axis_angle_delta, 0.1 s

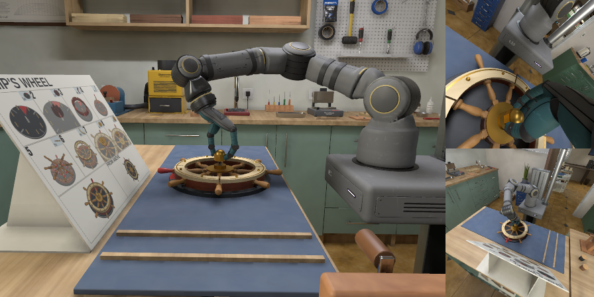R 465 2 80, 10 -2 -100, -93 35 -10, 23, tips 13 21 104, 18 57 105, 3 57 105. Base. Camera 450 808 268, 1 -98 -21, -100 -2 1

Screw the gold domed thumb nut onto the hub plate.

position: 0.0 -0.1 -0.4; gripper: 0.8; thumb: 0.0 1.1 -0.3; index: -0.1 -0.7 -0.2; middle: 0.0 -0.5 -0.1
